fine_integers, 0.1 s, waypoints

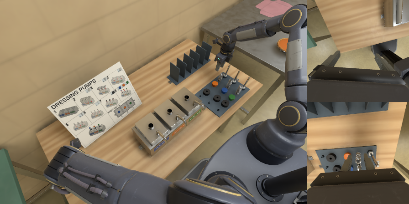R 508 -446 108, 0 0 -100, 1 -100 0, 36. L 359 446 303, 0 0 -100, -35 -94 0, 110. Base. Camera 157 346 906, 45 -32 -83, -64 -76 -5
50834,-44642,10813,-31368,-105,-74,3625,35868,44639,30348,30900,-5528,29,10957,0,0,0

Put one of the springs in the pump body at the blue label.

50130,-44704,10813,-31431,90,-73,3625,35879,44636,30351,30973,-5389,58,10957,-40,45,-11
